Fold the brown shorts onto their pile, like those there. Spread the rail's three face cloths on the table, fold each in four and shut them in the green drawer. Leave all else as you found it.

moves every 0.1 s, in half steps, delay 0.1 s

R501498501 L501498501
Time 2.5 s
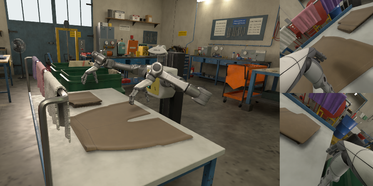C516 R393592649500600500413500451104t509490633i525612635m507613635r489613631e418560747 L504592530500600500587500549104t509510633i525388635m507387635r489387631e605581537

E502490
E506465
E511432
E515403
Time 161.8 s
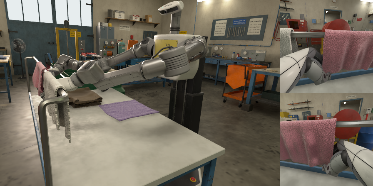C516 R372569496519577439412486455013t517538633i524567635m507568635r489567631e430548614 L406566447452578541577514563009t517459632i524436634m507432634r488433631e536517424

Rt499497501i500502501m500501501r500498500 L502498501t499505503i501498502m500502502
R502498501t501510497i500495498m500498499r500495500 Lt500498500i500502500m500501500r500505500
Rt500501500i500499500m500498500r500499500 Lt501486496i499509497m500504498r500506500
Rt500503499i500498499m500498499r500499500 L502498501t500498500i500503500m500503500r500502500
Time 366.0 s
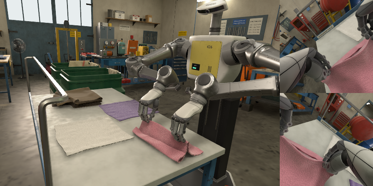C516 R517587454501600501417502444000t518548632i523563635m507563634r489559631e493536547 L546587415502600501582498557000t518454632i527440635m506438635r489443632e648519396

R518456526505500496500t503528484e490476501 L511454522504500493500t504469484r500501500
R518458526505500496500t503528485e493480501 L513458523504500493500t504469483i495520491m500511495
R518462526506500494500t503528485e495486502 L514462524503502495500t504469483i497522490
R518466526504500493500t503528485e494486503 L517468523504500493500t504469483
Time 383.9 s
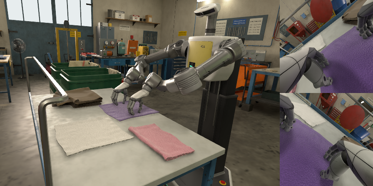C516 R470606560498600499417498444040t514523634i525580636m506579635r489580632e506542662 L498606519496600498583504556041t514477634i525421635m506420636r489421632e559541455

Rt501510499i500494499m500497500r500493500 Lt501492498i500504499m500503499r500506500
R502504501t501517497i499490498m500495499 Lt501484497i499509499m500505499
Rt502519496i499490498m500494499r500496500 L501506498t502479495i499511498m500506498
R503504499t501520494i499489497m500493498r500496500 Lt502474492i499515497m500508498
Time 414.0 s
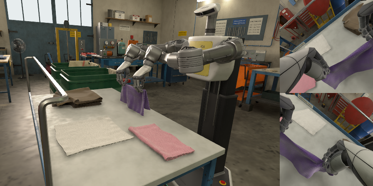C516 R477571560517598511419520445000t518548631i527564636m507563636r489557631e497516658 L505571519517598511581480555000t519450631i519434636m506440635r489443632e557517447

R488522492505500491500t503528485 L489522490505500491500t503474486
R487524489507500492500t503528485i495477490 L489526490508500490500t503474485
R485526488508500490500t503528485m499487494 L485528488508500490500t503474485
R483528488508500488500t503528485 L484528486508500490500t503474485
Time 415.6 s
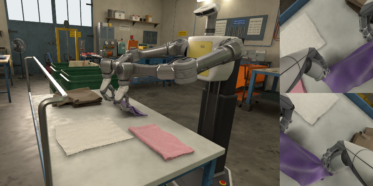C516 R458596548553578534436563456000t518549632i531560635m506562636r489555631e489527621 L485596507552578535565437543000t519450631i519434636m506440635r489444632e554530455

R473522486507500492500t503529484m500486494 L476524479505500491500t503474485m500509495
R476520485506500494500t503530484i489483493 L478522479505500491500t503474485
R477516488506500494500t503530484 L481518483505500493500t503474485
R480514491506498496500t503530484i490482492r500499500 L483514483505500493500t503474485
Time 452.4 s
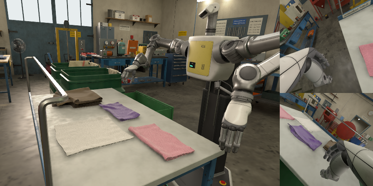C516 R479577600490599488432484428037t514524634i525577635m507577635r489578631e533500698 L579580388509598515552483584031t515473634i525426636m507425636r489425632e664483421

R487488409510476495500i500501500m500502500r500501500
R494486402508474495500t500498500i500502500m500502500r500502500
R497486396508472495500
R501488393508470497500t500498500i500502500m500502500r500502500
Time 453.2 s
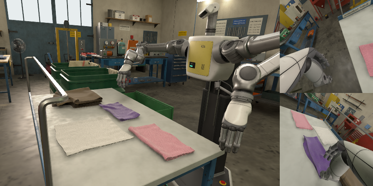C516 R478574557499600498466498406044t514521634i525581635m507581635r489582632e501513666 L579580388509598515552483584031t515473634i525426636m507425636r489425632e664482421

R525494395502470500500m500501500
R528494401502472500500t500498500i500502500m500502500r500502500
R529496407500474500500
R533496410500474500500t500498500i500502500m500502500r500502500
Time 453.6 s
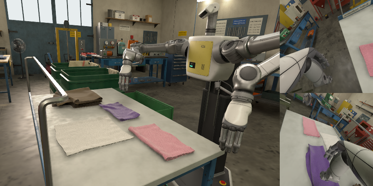C516 R483573537500600501484501401047t513519634i525583635m507583636r489583631e493515650 L579580388509598515552483584031t515473634i525426636m507425636r489425632e664482421

R535498412498476500500m500501500r500501500
R535500414498476500500t500498500i500502500m500502500r500502500
R536502416498476500500m500501500r500501500e487502409
R536502416498476500500t500498500i500502500m500502500r500502500
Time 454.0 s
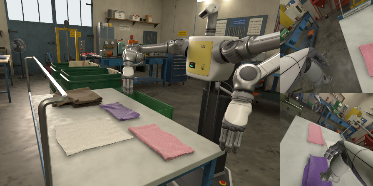C516 R490573515500600501505501400051t513517634i525585635m507585636r489585631e487516626 L579580388509598515552483584031t515473634i525426636m507425636r489425632e664482421

R538504416498478500500m500501500
R540506417498478500500t500497500i500502500m500502500r500502500
R538506418498478500500r500502500
R538506422498480500500
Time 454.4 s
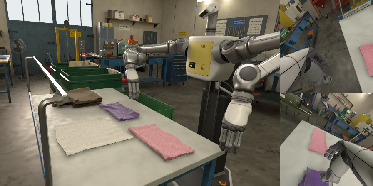C516 R497575499501600501520501402055t513516634i525587635m507586636r489587631e487517612 L579580388509598515552483584031t515473634i525426636m507425636r489425632e664482421

R538506424498482502500
R539508426498482502500
R537508428500484500500e521502415
R537508432498484500500e525504415
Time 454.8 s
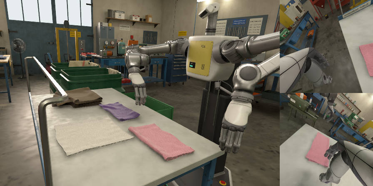C516 R505577483500600501534501406057t513514634i525587635m507587636r489588631e490519593 L579580388509598515552483584031t515473634i525426636m507425636r489425632e664482421

R537510434498486500500e530510419
R536510438498488500500e532512424
R534510440498490500500e533508430
R534510444498490502500
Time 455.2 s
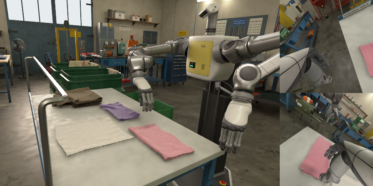C516 R513580466501600501544500410057t513514634i525587635m507587636r489588631e497520573 L579580388509598515552483584031t515473634i525426636m507425636r489425632e664482421

R535512446498490502500
R533514450498492500500
R529520453498494500500
R528524457498494500500
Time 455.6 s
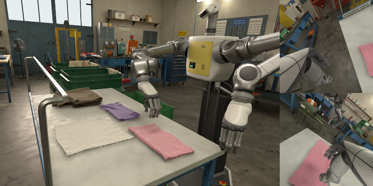C516 R520583455501600501550500414057t513514634i525587635m507587636r489588631e505523561 L579580388509598515552483584031t515473634i525426636m507425636r489425632e664482421

R528526459498494500500
R528526461498496500500
R526526463496496500500e545504449
R525526465496496500500e545494451
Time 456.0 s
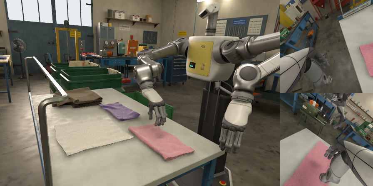C516 R525589445501600500554499416057t513514634i525587635m507587636r489588631e514525551 L579580388509598515552483584031t515473634i525426636m507425636r489425632e664482421

R521522468e547492453
R514512480e535498466
Re518502482
hold
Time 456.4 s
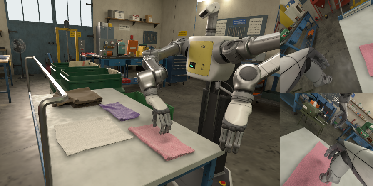C516 R529593439501600499555499416057t513514634i525587635m507587636r489588631e520524545 L579580388509598515552483584031t515473634i525426636m507425636r489425632e664482421

hold
R500498504
R502498502500498500500
R502500504t500501500
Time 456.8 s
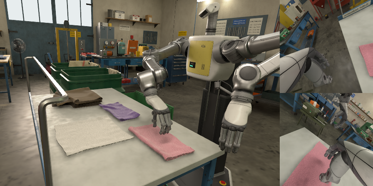C516 R529593439501600499555498416057t513514634i525587635m507587636r489588631e520524545 L579580388509598515552483584031t515473634i525426636m507425636r489425632e664482421

R503506506500500500500e506498497
R501512508498502500500e502496498
R499516510e502498498
R499518510
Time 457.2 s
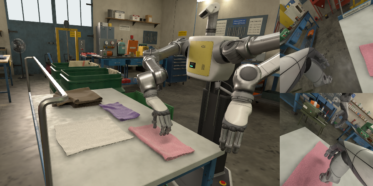C516 R529595440501600498555498416056t513515634i525587635m507587636r489588631e519524545 L579580388509598515552483584031t515473634i525426636m507425636r489425632e664482421

R499522510500502500500
R499524510
R499524510500502502500
R499520510498502500500
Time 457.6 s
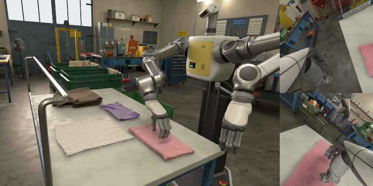C516 R528601441501600499554498416056t513515634i525587635m507587636r489588631e520527546 L579580388509598515552483584031t515473634i525426636m507425636r489425632e664482421

R501514510498502500500
R501510508
hold
hold
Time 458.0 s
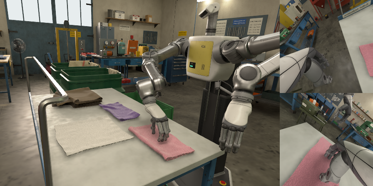C516 R528604442501600498553498415056t513515634i525587635m507587636r489588631e519528547 L579580388509598515552483584031t515473634i525426636m507425636r489425632e664482421

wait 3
R500496504
R501496506
hold
hold
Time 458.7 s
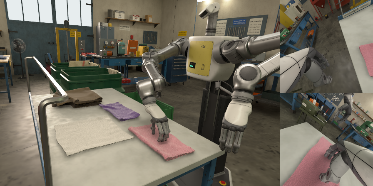C516 R528604442501600498553498415056t513515634i525587635m507587636r489588631e519528547 L579580388509598515552483584031t515473634i525426636m507425636r489425632e664482421

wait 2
R502500504
R502504504
R502506504
R502504504
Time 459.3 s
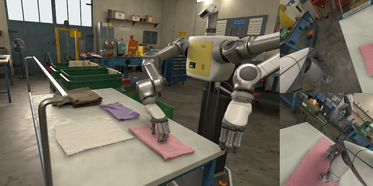C516 R528605442501600498553498415056t513515634i525587635m507587636r489588631e519529547 L579580388509598515552483584031t515473634i525426636m507425636r489425632e664482421

R502504504
R502504504
Ri499500500
Rt500502500i500497500m500497500r500497500
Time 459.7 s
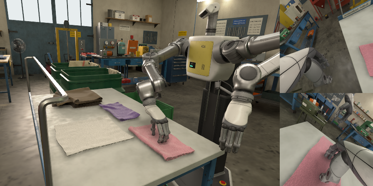C516 R528605442501600498553498415056t513515634i525587635m507587635r489588631e520529547 L579580388509598515552483584031t515473634i525426636m507425636r489425632e664482421

Rt500508500i499496500r500493500
R500502504t501517498i499491499m500495499
Rt502523497i499488499m500494499
R500504504t502526494i499485497m500491498r500496500
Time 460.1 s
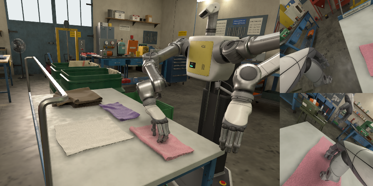C516 R528606442501600498553498415037t515528633i524580635m507582635r489582631e520530547 L579580388509598515552483584031t515473634i525426636m507425636r489425632e664482421

Rt501516496i500489498m500492499r500495500
Rt499504500i500494500m500494500r500492500
Rt498495502i501499501r500493500
R500502504t498493503m500499501r500494500
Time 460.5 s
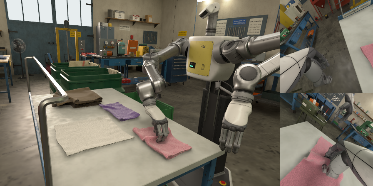C516 R528606442501600498553497415017t517539631i524571634m507574634r489574632e520530547 L579580388509598515552483584031t515473634i525426636m507425636r489425632e664482421

Rt498494502m500499501r500495500
Rt498494502i500501501
R501504506
Rt499494502i500502501
Rt498492502i500504501m500502501r500504500
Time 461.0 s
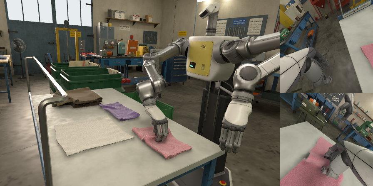C516 R528606442501600497553497415021t516535633i524571635m507574634r489570632e520530547 L579580388509598515552483584031t515473634i525426636m507425636r489425632e664482421

Rt498489502i501507501m500505501r500508500
Rt498488501i501508501m500506501r500510500
Rt498488501i501508501m500506501
R500504504t498489500i500507500
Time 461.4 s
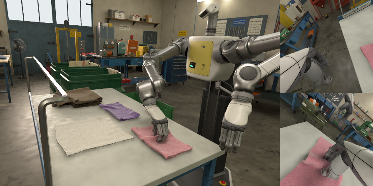C516 R528606442501600498553497415034t515527633i525577635m507578635r489579632e520530547 L579580388509598515552483584031t515473634i525426636m507425636r489425632e664482421

Rt498490500m500503500
Rt499492501i500504500m500503500
Rt499498501i500501500m500501500r500497500
Rt501510499i500495500m500497500r500495500
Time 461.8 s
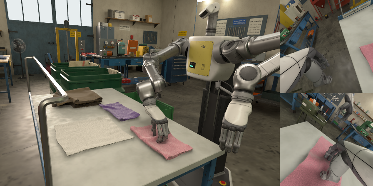C516 R528606442501600498553498415043t514521634i525580635m507580635r489580632e520530547 L579580388509598515552483584031t515473634i525426636m507425636r489425632e664482421

Rt502524495i499488498m500493499
Rt504536489i499481496m500489498
Rt503533488i498481495m500489497r500497500
Rt501518493m500491498r500495500
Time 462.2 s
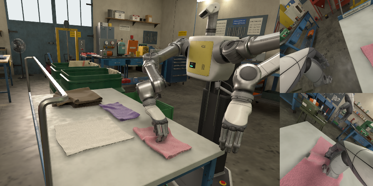C516 R528606442501600498553498415010t518544629i524569633m507572633r489575632e520530546 L579580388509598515552483584031t515473634i525426636m507425636r489425632e664482421

Rt499508498i499491498m500494500r500494500
Rt498501501i500495500m500497501r500495500
R501504506t498497502i500497500r500496500
Rt498496502i500498500r500496500
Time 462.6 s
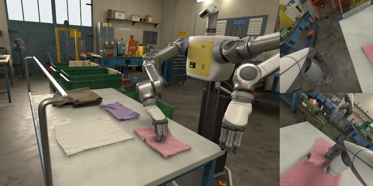C516 R528606442501600497553497415008t518544630i524568634m507569634r489569632e520530547 L579580388509598515552483584031t515473634i525426636m507425636r489425632e664482421

Rt498497501m500498500
Rt498494502i501500501m500500501r500501500
Rt498491503i501502501r500503500
Rt499496502m500501501r500500499
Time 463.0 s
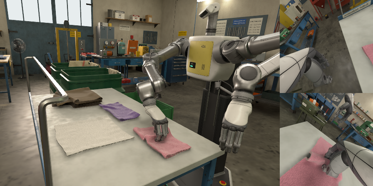C516 R528606442501600497553497415013t517539632i524567635m507568634r489568632e520530547 L579580388509598515552483584031t515473634i525426636m507425636r489425632e664482421

Rt500503500i500499500m500499500r500498500
R500504504t500503500r500497500
Rt500508498i500496499m500498500
Rt501515495i499491498m500495499r500498500
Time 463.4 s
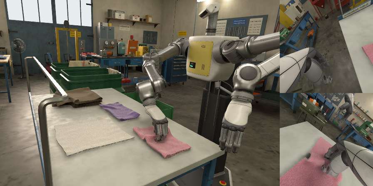C516 R528606442501600498553497415011t517540633i525567635m507568634r489566632e520530547 L579580388509598515552483584031t515473634i525426636m507425636r489425632e664482421

Rt502524489i498486495m500492497
Rt503528487i498483494m499491497r500498500
Rt503528486i498483493m499491497
R501504506t503528486m499491497
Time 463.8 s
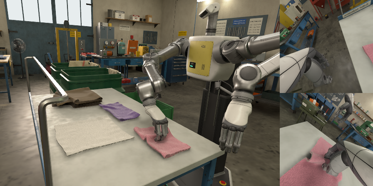C516 R528606442501600498553497415005t518544632i524565634m506566634r489564632e520530547 L579580388509598515552483584031t515473634i525426636m507425636r489425632e664482421

Rt503528486i498482493m500490497r500498500
Rt503528486
R500506504t503528486r500498500
Rt503529485i498481493m499489496r500498500
R503504506t503529485
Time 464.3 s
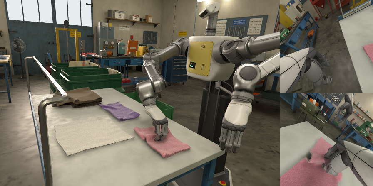C516 R528606442501600497553497415004t518545632i525565634m507566634r489563632e520530547 L579580388509598515552483584031t515473634i525426636m507425636r489425632e664482421

Rt503529485
Rt503529485r500498499
Rt503530485i497481492
Rt503530485
Rt503530485m500489496r500499500
Rt503530485
R500496504t503530484
R500494504t503530484r500498500
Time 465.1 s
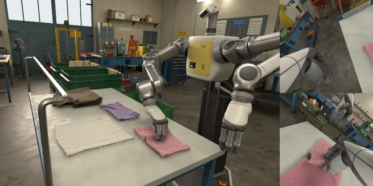C516 R528606442501600497553497415004t518545632i525564635m506565635r489561632e520530547 L579580388509598515552483584031t515473634i525426636m507425636r489425632e664482421

R500490504t503530484i497480492
R501480506502502502500t503530484
R501472506t503530484m500488495
R502468504t504531484
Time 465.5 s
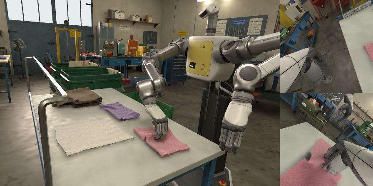C516 R528603442500600499552499415003t518545632i527563635m506565635r489560632e518527547 L579580388509598515552482584031t515473634i525426636m507425636r489425632e664482421

R502466502502498500500t504531484
R502464502t504531484i495481492m499488495
R502466502t504531484r500499500
R500468504t504531484
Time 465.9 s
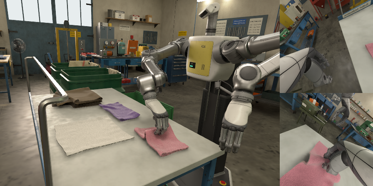C516 R528596442500600500553499415003t518545632i525564635m507565635r489560632e517523547 L579580388509598515552483584031t515473634i525426636m507425636r489425632e664482421

R500472504502500502500t504531484i497480492
R502476504t504531484m499488495
R502484504t504531484
R502490504t504532483i497479491r500499500
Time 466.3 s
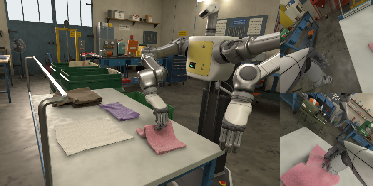C516 R528591442500600501553501415003t518545633i525564635m506564635r489559632e516520547 L579580388509598515552483584031t515473634i525426636m507425636r489425632e664482421

Rt504532483m500487495
Rt504532483
Rt504532483
Rt504532483
Rt504532483r500499500
R500494504t504532483
R500486504t504532483e504490496
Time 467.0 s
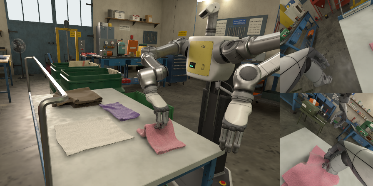C516 R528591442500600501553501415002t518545633i525564635m507564636r489558632e516520548 L579580388509598515552483584031t515473634i525426636m507425636r489425632e664482421

R500480504t504532483e503486492
R502474504t504532483
R502472504t504532483
R501466506t504532483
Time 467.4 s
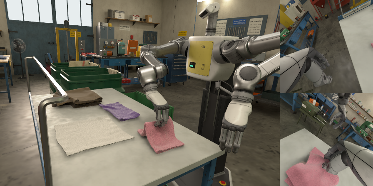C516 R528587442500600501553501415002t518545633i525564635m507564636r489557632e515516548 L579580388509598515552483584031t515473634i525426636m507425636r489425632e664482421

R501464506t504532483
R501464508t504532483
R499462510t504532483
R499462510t504532483i497478491
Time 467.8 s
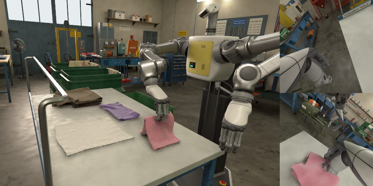C516 R528580443500600501553501415002t518545633i525564635m507564636r489557632e512512550 L579580388509598515552482584031t515473634i525426636m507425636r489425632e664482421

R499462512500498500500t504532483
R499464514t504532483m499487494e493480509
R500464516t504533483e491478511
R500466518t504533483e491478511
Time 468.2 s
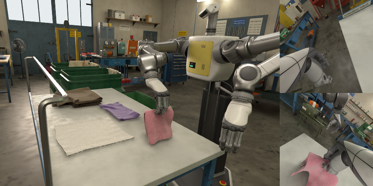C516 R527573445500600500553501416002t518545633i525563635m507564636r489557632e510508552 L579580388509598515552482584031t515473634i525426636m507425636r489425632e664482421

R498468518t504533483e491482511
R498472520500498498500t504533483r500499499e491486511
R498476520t504533483
R496476521t504533482
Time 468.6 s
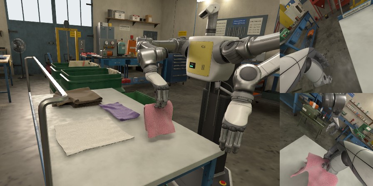C516 R527567448500600500554500416002t518545633i525563636m507564636r489557631e507503556 L579580388509598515552483584031t515473634i525426636m507425636r489425632e664482421

R498480522t504533482m499486494
R498480520t504533482
R498484520t504533482
R498488520t504533482i496478490
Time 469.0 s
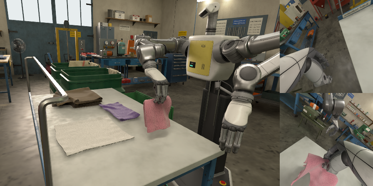C516 R526563452500600500554500416002t518545633i526563636m507564636r489557631e504501559 L579580388509598515552482584031t515473634i525426636m507425636r489425632e664482421

R498488518t504533482
R498490516t504533482
R499492512t504533482
Rt504533482
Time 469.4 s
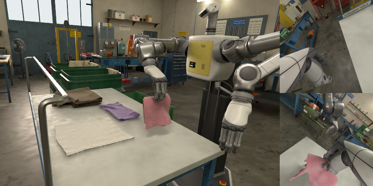C516 R525561455500600500554500416002t518545633i526563635m507564636r489557631e502500562 L579580388509598515552483584031t515473634i525426636m507425636r489425632e664482421

Rt504533482
Rt504533482
Rt504533482
Rt504533482
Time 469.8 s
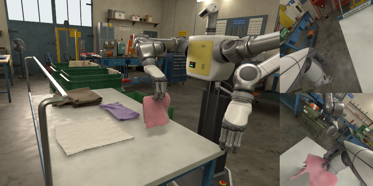C516 R525561455500600500554500416002t518545633i526563635m507564636r489557631e502500562 L579580388509598515552483584031t515473634i525426636m507425636r489425632e664482421

Rt504533482
Rt504533482
Rt504533482
Rt504533482
